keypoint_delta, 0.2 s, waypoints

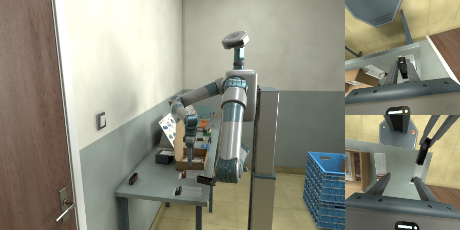R 107 601 1420, 0 100 0, -22 0 -98, 85. L 228 688 1311, -54 81 20, -35 0 -94, 27. Base. Camera 775, 0 21 98, 100 1 0

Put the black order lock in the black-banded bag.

R477487433499500499500499498 L548529484512506488495506473 B500500500
